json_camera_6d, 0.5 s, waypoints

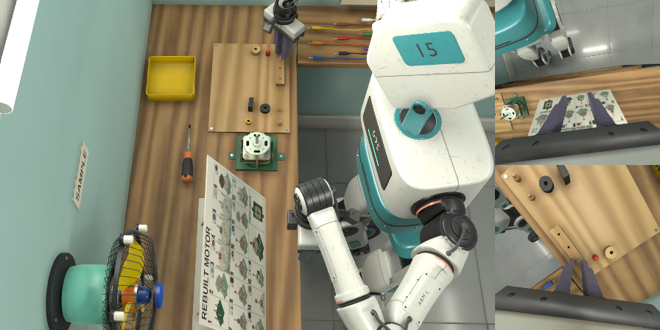R 110 -360 1922, 1 46 89, -70 -63 34, 20. L 127 179 1366, 0 46 89, -2 89 -46, 51. Base. Camera 1578, -1 -46 -89
{"right": {"position": [0.110, -0.360, 1.922], "rotation": [-0.718, 0.618, -0.319, -0.696, -0.634, 0.337], "gripper": 0.020}, "left": {"position": [0.127, 0.179, 1.366], "rotation": [1.000, 0.017, -0.014, -0.021, 0.887, -0.461], "gripper": 0.051}, "base": [0.000, 0.000, 0.000]}

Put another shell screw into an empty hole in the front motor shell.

{"right": {"position": [0.110, -0.360, 1.922], "rotation": [-0.718, 0.619, -0.319, -0.696, -0.634, 0.336], "gripper": 0.000}, "left": {"position": [0.127, 0.179, 1.366], "rotation": [1.000, 0.017, -0.014, -0.021, 0.887, -0.461], "gripper": 0.051}, "base": [0.000, 0.000, 0.000]}
